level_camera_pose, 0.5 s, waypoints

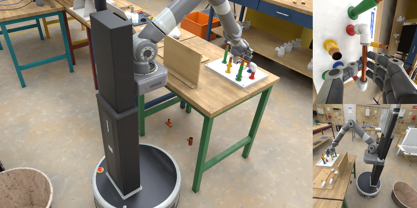R 576 820 1536, 49 80 36, 64 -60 47, 9, tips 0 -18 175, 30 14 178, 0 14 178, -30 14 177. Base. Camera 936, 1 62 79, 100 -2 0
R644705634549580536564440547009t500500500i500500500m500500500r500500500 B500500500

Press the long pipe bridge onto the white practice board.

R643704633549580536564440547018t500496500i500505500m500505500r500504500
